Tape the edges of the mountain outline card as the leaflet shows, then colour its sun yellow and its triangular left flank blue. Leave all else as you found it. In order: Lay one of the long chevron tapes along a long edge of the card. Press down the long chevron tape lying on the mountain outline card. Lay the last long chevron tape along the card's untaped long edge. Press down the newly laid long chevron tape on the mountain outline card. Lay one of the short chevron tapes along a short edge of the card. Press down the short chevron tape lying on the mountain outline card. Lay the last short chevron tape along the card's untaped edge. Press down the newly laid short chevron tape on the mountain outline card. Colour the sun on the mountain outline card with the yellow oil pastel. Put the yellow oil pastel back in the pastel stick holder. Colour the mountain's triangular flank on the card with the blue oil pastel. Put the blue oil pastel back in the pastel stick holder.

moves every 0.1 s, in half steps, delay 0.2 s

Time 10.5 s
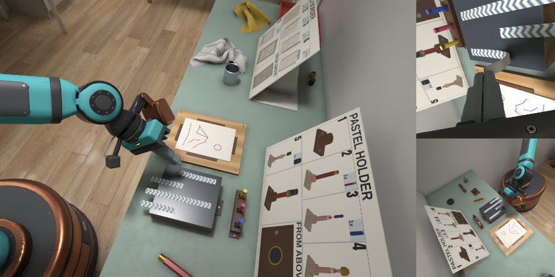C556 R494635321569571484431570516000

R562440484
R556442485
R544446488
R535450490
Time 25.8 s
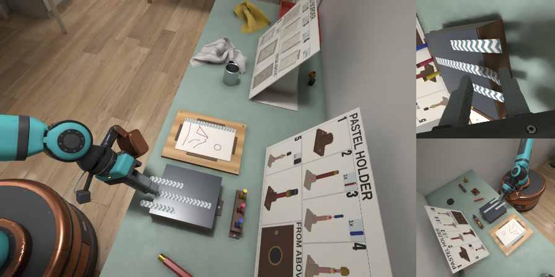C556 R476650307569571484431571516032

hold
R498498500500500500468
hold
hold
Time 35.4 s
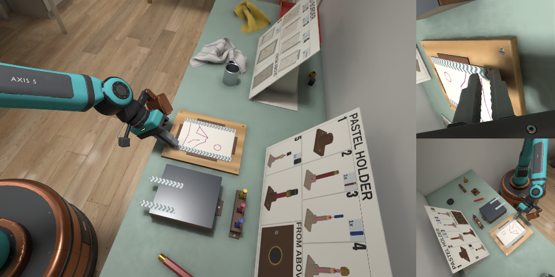C556 R488660349569570484431571516012

hold
R503480497
R515464494500500502488
R548460487501500504500
R583466479
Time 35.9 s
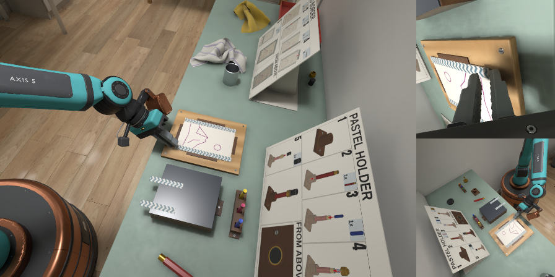C556 R488659349569571484431571516011

R613480472501500506500
R631490470501500506500
R636492467501500506500
R640496466501500506500
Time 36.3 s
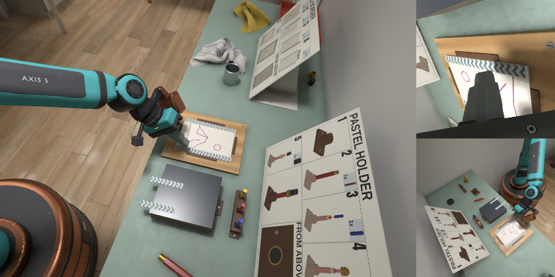C556 R500655346567573484429569516000

R638498465503500505500
R628502467503500505500
R599516473
R564530483500500502500
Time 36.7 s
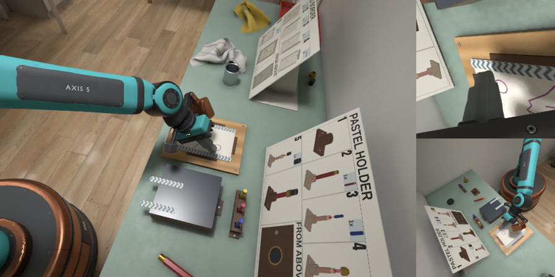C556 R521655341564575485427566517000

R531534491
R512530497
R502518500
hold
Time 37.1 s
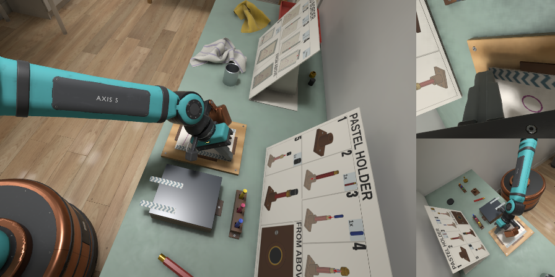C556 R532659339563577485425564517000

R494500499
R488498501
R478498503
R466500506
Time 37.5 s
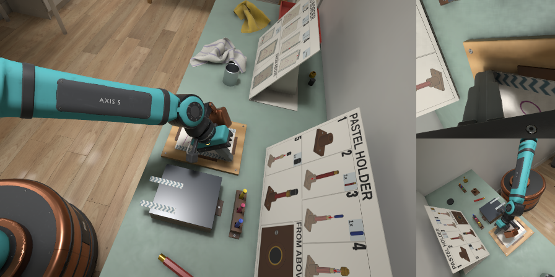C556 R532661339563576485426565517000

R455500508
R445500511
R439500512
R437500513
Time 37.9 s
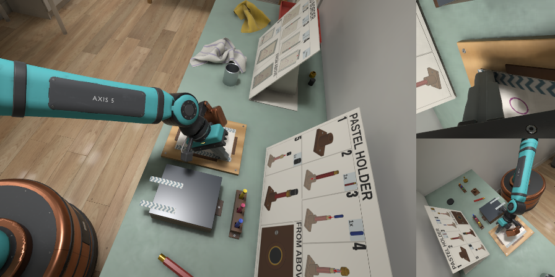C556 R528661339563576485426565517000

R436500515
R434500515
R435500513
R433500513
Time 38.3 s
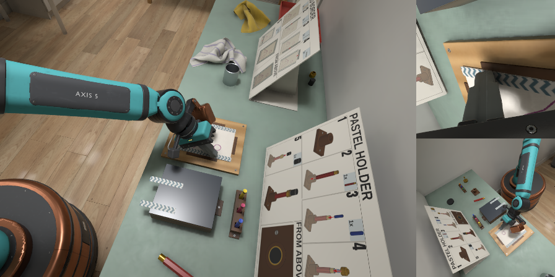C556 R519661342564576485426565517000

R433500513
R436500515
R436500515
R436500515
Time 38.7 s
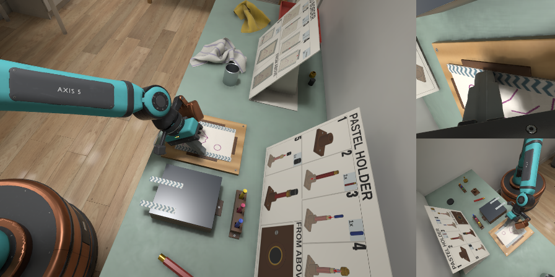C556 R510661344564576485426565517000

R435500513
R433500513
R433500513
R435496513501500504532
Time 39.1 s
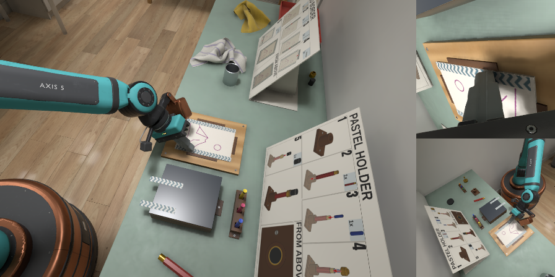C556 R500661346564576485426565517000

R445478509500500502500
R451456503
R443438493500500500500
R436414482500500498500
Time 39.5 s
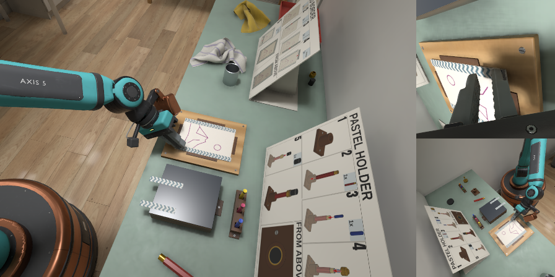C556 R492659348564575485427566517028

R422406465499500496500
R412412448499500494500
R410430428499500494500
R413450409498500492500
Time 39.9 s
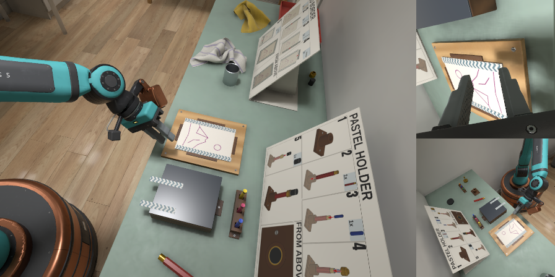C556 R482648345565575485427567517032

R425468396
R434482392499500494500
R447492401
R459496419499502496500
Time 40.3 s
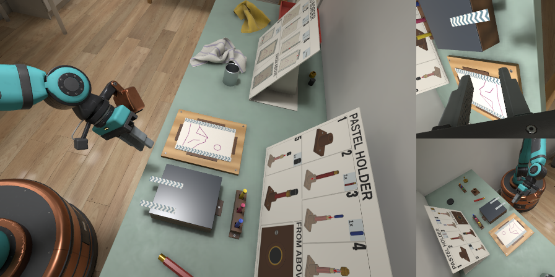C556 R470640332567572484430569516032

R473498447
hold
hold
hold
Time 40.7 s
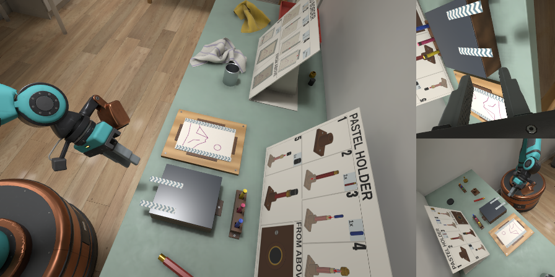C556 R464640320569571484431570516032

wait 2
R509510496
R523524493
R542542488
R554552485
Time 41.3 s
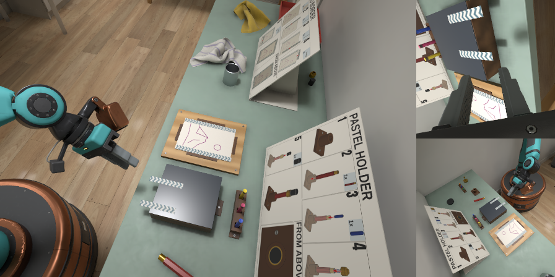C556 R464640319569571484431571516032

R556558487
R554556487
R545546489
R533532492
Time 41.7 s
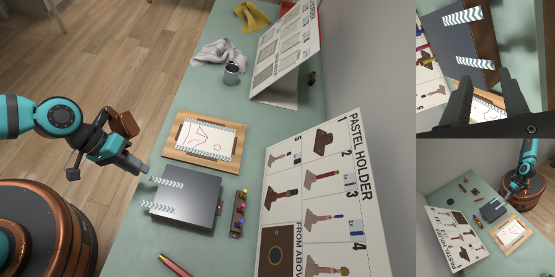C556 R471647317569571484431570516032

R521520493
R511508495
R505496497
R501482498
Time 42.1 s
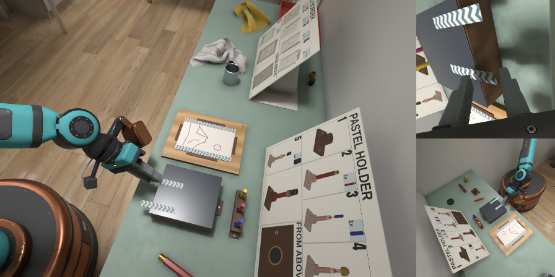C556 R477654316569571484431571516032

R498474499
R496470499
R496476499
hold
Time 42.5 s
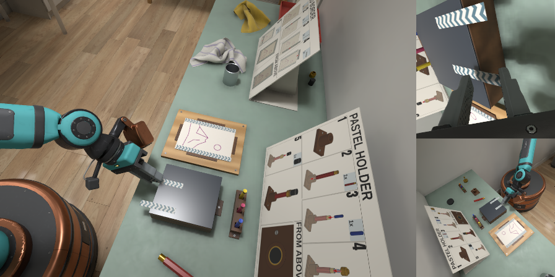C556 R478653316569571484431571516032

R498490500
hold
hold
R498496499500498498468
